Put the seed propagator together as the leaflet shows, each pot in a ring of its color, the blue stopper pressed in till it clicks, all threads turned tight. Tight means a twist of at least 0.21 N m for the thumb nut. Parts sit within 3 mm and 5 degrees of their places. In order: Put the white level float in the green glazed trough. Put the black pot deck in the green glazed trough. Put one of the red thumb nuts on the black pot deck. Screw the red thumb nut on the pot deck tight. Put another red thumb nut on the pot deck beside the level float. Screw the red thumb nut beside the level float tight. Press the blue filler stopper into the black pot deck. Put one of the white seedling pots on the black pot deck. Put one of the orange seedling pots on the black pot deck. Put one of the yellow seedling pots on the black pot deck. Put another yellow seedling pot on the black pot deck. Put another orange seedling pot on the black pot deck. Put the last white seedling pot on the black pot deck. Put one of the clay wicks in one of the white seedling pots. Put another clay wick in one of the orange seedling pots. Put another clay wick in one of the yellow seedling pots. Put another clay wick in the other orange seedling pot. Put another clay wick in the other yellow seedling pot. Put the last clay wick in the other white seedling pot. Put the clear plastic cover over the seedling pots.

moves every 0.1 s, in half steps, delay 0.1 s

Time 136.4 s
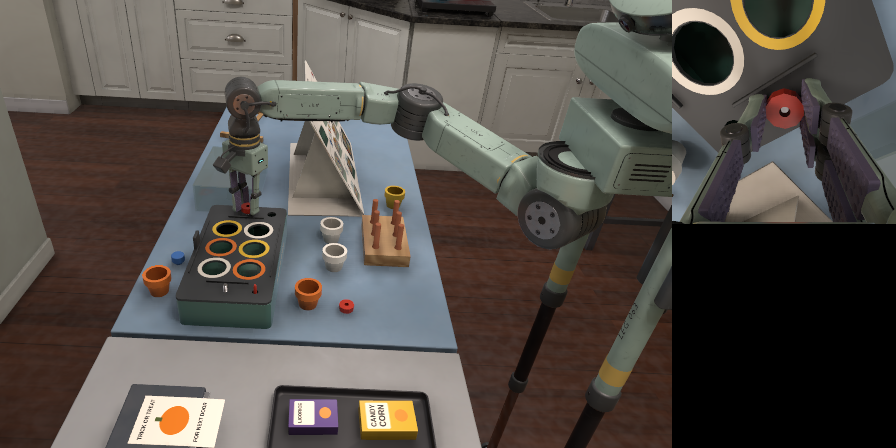C534 R457652503500600500423500563027e546598514

R500500502500608500500
R500500502500608500500
R500500502500610500500e500498500
R500500502500608500500
R502500502500606498500
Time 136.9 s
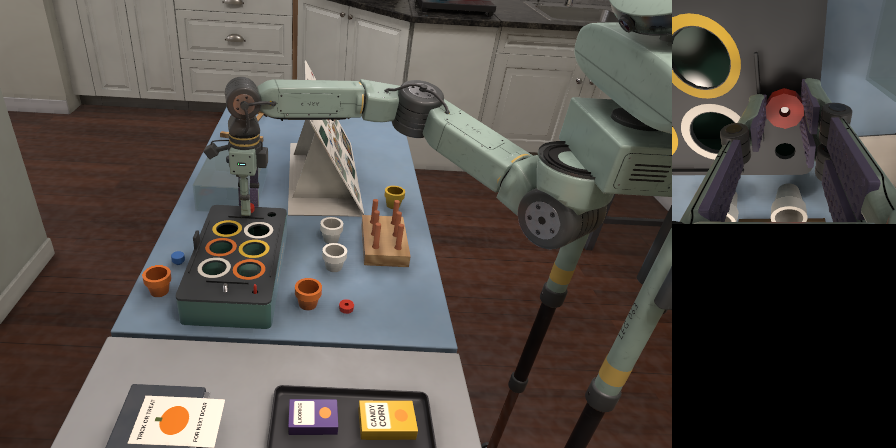C534 R456652503500600500513500599027e546597514

R502500502500608498500
R502500502500610500500
R502500502500608500500
R502500500500606498500
R502500500500608498500
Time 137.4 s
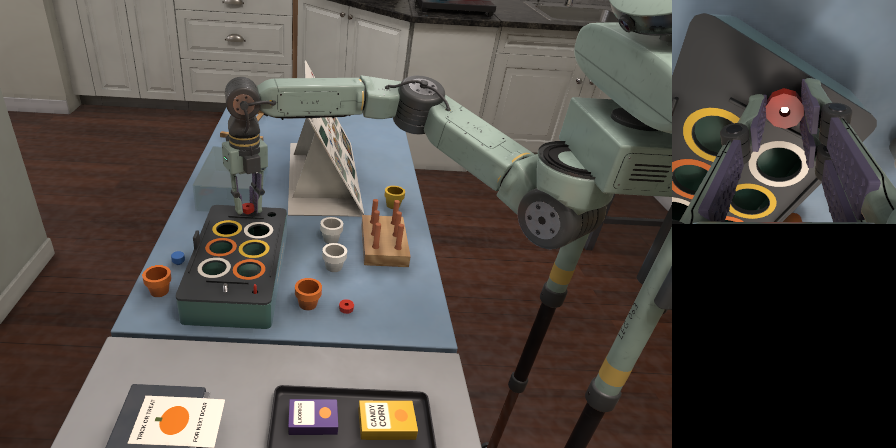C534 R456652503500600500591500541027e546594513

R502500500500608500500
R502500500500610500500
R502500500500608500500
R502500500500606500500
R502500500500606500500
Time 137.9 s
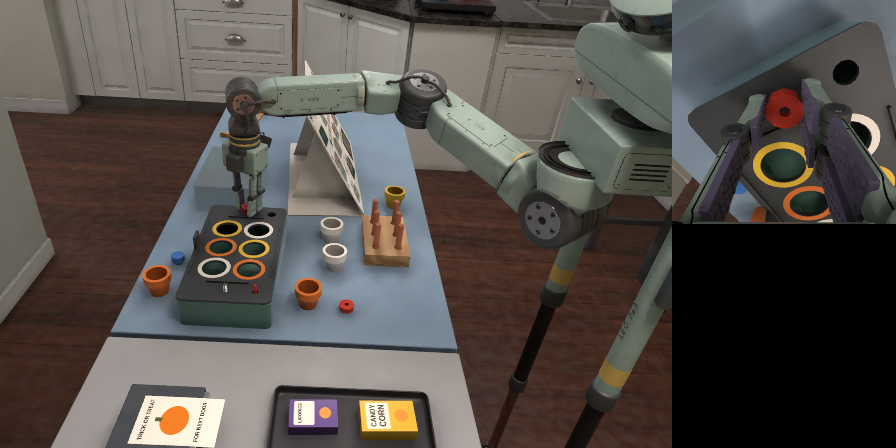C534 R456653503500600500583500444027e547591512

R500500500500602500500
R500500498500564500500
R500500498500524500500
hold
hold
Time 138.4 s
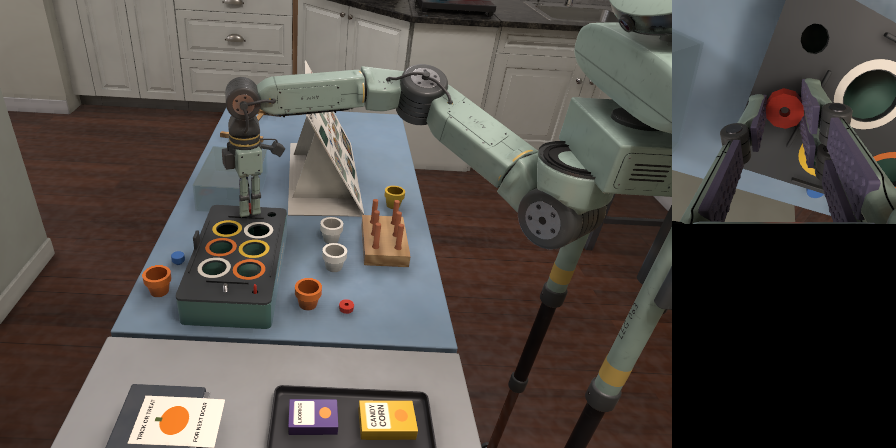C534 R457653503500600500538500407027e547588511

R500500500500498500510
R500500500500490500508
R500500500500454500500
R500500500500416500500
R500500500500398500500
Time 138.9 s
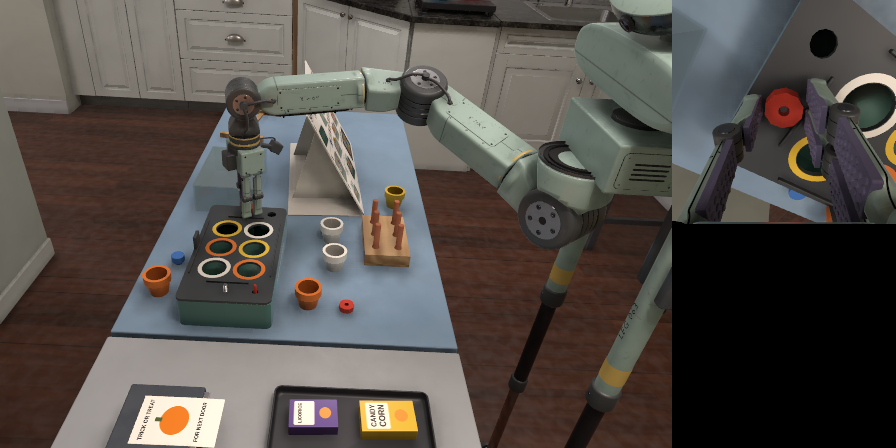C534 R457652503500600500559500419035e547588512

R500500500500394500500
R500500500500392500500
R500500502500392500500
R500500500500392500500
R500500500500392500500
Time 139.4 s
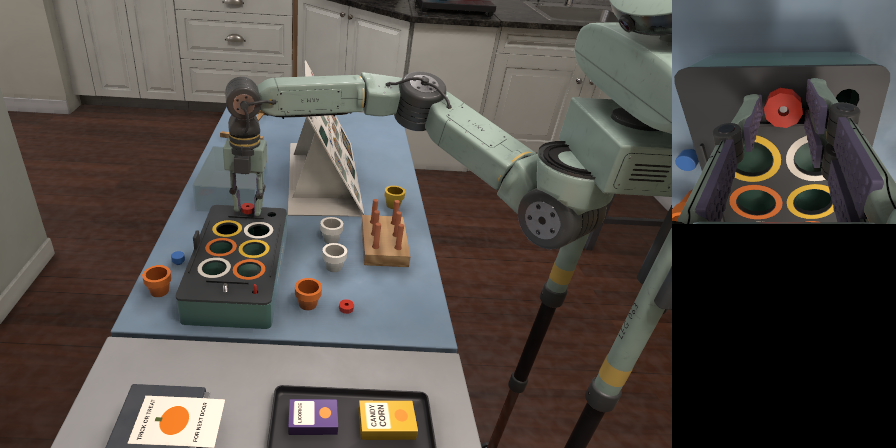C534 R457652503500600500600500506035e547592513

R500500500500392500500
R500500500500396500500
R500500500500392500500
R500500500500394500500
R500500500500394500500
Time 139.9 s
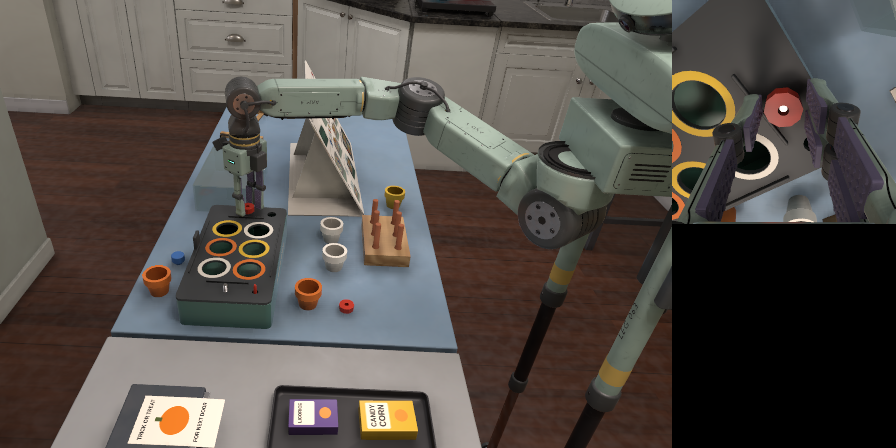C534 R457652503500600500548500588035e546595514

R500500500500394500500
R500500500500394500500
R500500500500394500500
R500500500500394500500
R500500500500392500500
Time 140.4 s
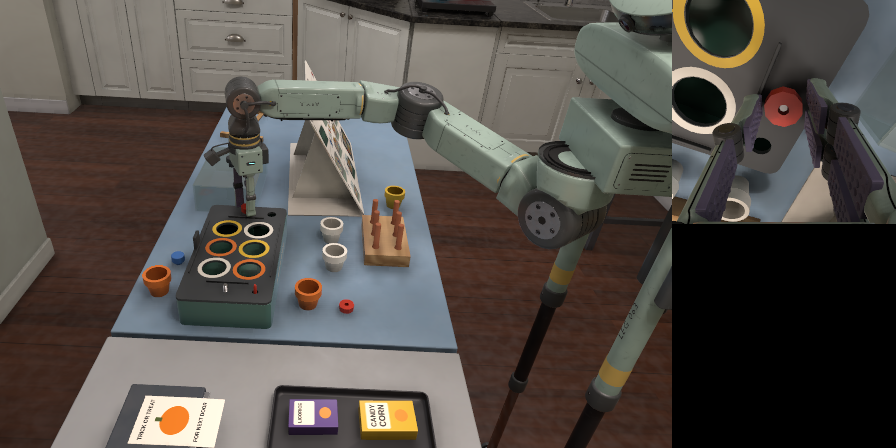C534 R457652503500600500452500587035e546597514

R500500500500392500500
R500500500500394500500
R500500500500394500500
R500500498500394500500
R500500500500392500500
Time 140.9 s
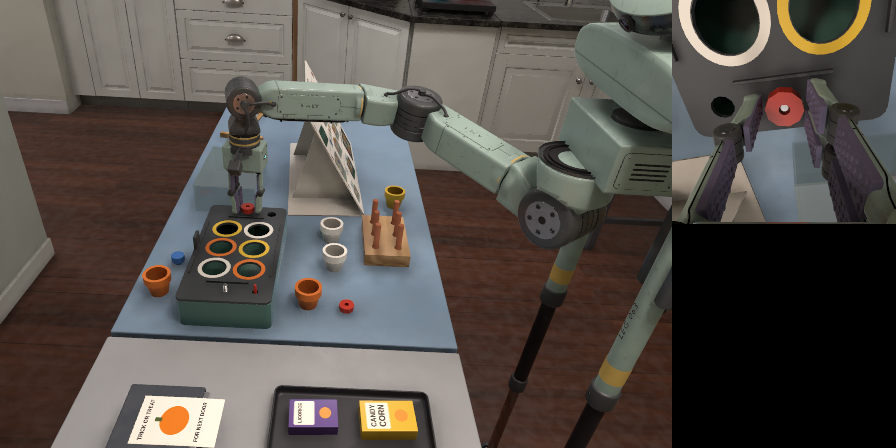C534 R457652503500600500400500506035e546599514

R500500500500390500500
R500500500500394500500
R500500500500394500500
R500500500500394500500
R500500500500400500485
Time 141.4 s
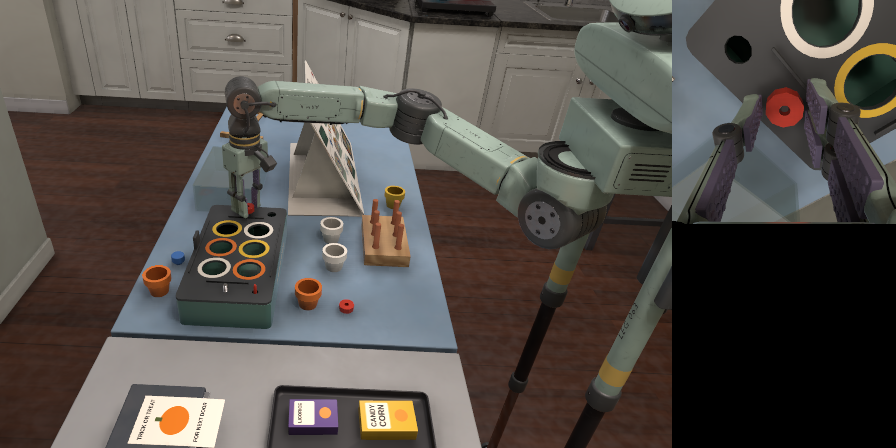C534 R457652503500600500450500413035e546601515

R500500500500438500500
R500500500500486500500
R500500500500542500500
R500500500500586500500
R500500500500602500500
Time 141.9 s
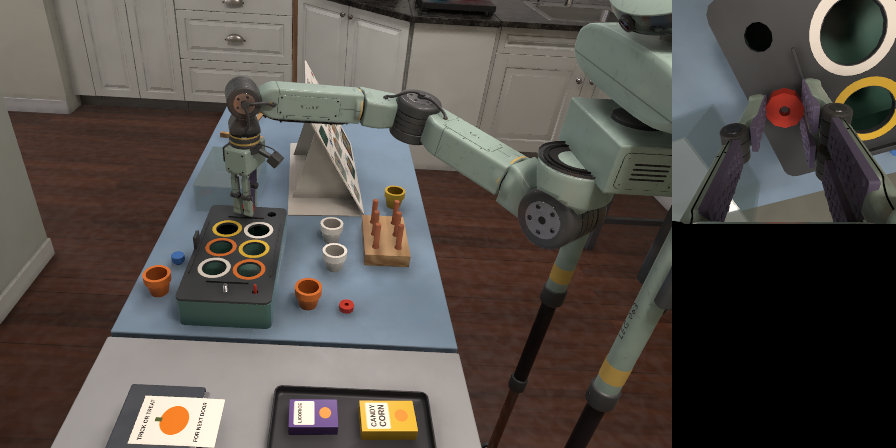C534 R457652503500600500455500411027e546601515

R498500500500608500500
R498500500500606500504
R498500500500606500500
R498500500500606500500
R500500502500606500500
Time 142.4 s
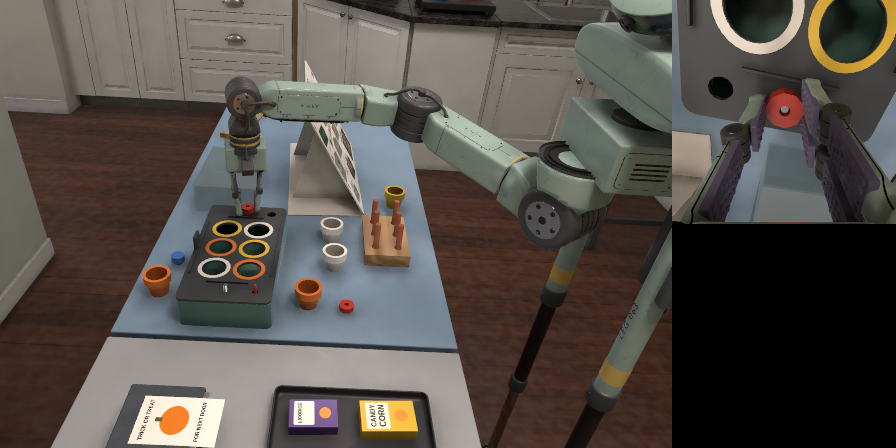C534 R457652503500600500400500491027e546600514

R500500502502608500500
R500500502502608500500e500502500
R500500502500608500500
R500500502500608500500
R500500502500608500500
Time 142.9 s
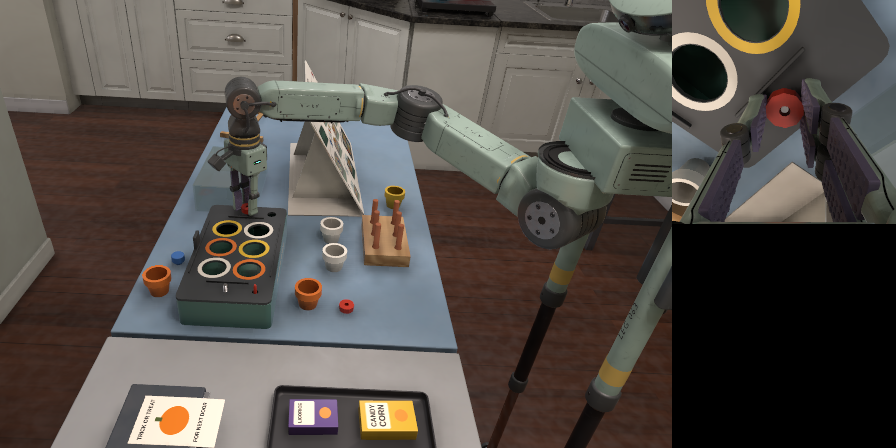C534 R457652503500600500439500579027e546599514

R500500502500606500500
R500500502500606500500
R500500502500606498500
R502500502500606498500
R502500502500608500500
